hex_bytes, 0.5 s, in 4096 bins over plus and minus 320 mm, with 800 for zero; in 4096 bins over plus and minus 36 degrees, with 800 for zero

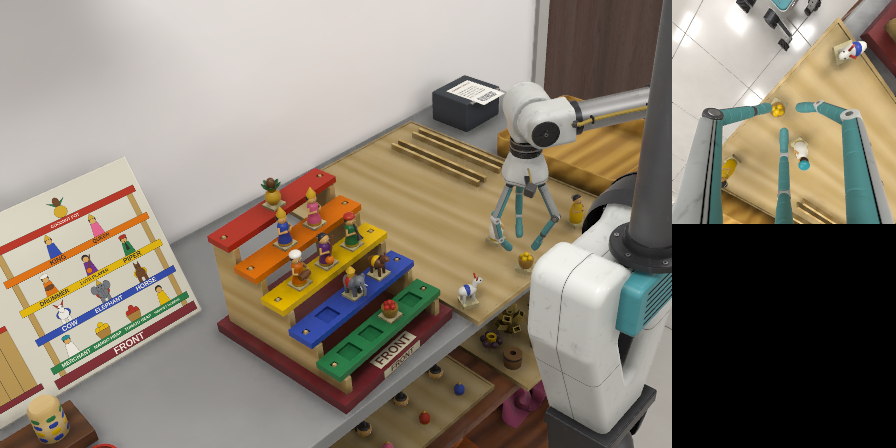R 281 940 1231, 0 100 -1, -82 1 57, 42, tips 0 -27 200, 24 14 200, -24 14 200. Base. Camera 1028, -5 57 82, 100 9 0

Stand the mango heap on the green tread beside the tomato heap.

7E07F48417F97FB7F4C1B800800800800800800800800800800800800
